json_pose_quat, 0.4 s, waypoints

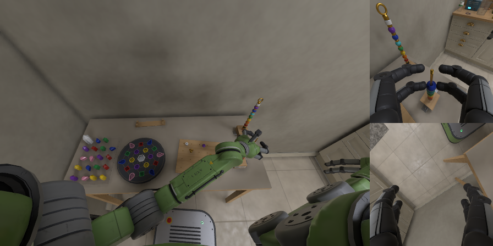R 300 -634 219, 0 0 -100, 51 86 0, 126, tips 18 -74 147, 18 74 147, -18 74 147, -18 -74 147. L 434 -297 232, 51 -67 -53, -80 -61 0, 24, tips 18 20 131, 18 -20 131, -18 -17 128, -18 17 128. Base. Camera 105 1 812, 58 4 -81, 6 -100 0
{"right": {"position": [0.300, -0.634, 0.219], "rotation": [0.001, -0.266, -0.964, 0.000], "gripper": 0.126, "thumb": [0.018, -0.074, 0.147], "index": [0.018, 0.074, 0.147], "middle": [-0.018, 0.074, 0.147], "ring": [-0.018, -0.074, 0.147]}, "left": {"position": [0.434, -0.297, 0.232], "rotation": [0.214, 0.783, -0.389, 0.435], "gripper": 0.024, "thumb": [0.018, 0.020, 0.131], "index": [0.018, -0.020, 0.131], "middle": [-0.018, -0.017, 0.128], "ring": [-0.018, 0.017, 0.128]}, "base": [0.000, 0.000, 0.000]}

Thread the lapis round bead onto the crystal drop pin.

{"left": {"position": [0.424, -0.284, 0.235], "rotation": [0.215, 0.783, -0.391, 0.434], "thumb": [0.018, 0.019, 0.131], "index": [0.018, -0.019, 0.130], "middle": [-0.018, -0.019, 0.130], "ring": [-0.018, 0.020, 0.130]}}
